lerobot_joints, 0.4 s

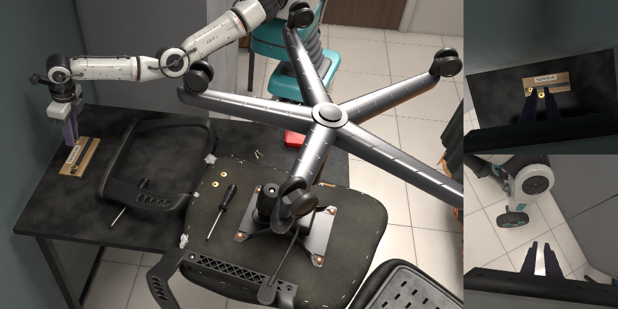R joints -6 61 -82 79 -62 -9 -103, 88 -365 449, 16 24 -96, 94 -34 8, 18. L joints 54 53 -2 36 32 -95 -25, 457 695 840, 9 2 -100, 25 -97 0, 18. Torso joints 332. Base. Camera -396 1448 1845, 28 -64 -72, -91 -42 2
{"right_j1.pos": -6.1, "right_j2.pos": 60.6, "right_j3.pos": -81.9, "right_j4.pos": 79.2, "right_j5.pos": -62.5, "right_j6.pos": -8.5, "right_j7.pos": -103.0, "right_grip.pos": 14, "left_j1.pos": 53.8, "left_j2.pos": 52.9, "left_j3.pos": -1.6, "left_j4.pos": 35.8, "left_j5.pos": 32.3, "left_j6.pos": -95.4, "left_j7.pos": -25.5, "left_grip.pos": 14, "t1.pos": 331.9, "forward.pos": 0.0, "left.pos": 0.0, "turn_left.pos": 0.0}

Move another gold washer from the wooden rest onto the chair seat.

{"right_j1.pos": -6.1, "right_j2.pos": 60.6, "right_j3.pos": -81.9, "right_j4.pos": 79.2, "right_j5.pos": -62.4, "right_j6.pos": -8.5, "right_j7.pos": -103.1, "right_grip.pos": 14, "left_j1.pos": 39.0, "left_j2.pos": 56.3, "left_j3.pos": 7.0, "left_j4.pos": 55.2, "left_j5.pos": 38.6, "left_j6.pos": -104.7, "left_j7.pos": -19.2, "left_grip.pos": 12, "t1.pos": 331.9, "forward.pos": 0.0, "left.pos": 0.0, "turn_left.pos": 0.0}
